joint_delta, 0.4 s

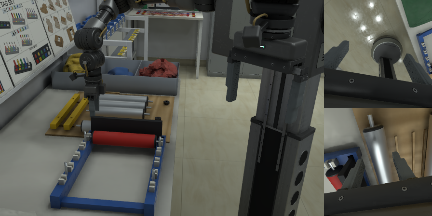R joints 77 74 -111 99 -56 -8 -20, 372 -543 104, 0 0 -100, -73 -68 0, 56. L joints 129 27 -129 90 -72 34 147, 564 288 452, 0 0 -100, 0 -100 0, 110. Torso joints 876. Base. Camera 1097 598 691, -64 -66 -39, -73 68 3

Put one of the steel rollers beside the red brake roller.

R480499496525520476519508 L500500500501500500500500 B500500500
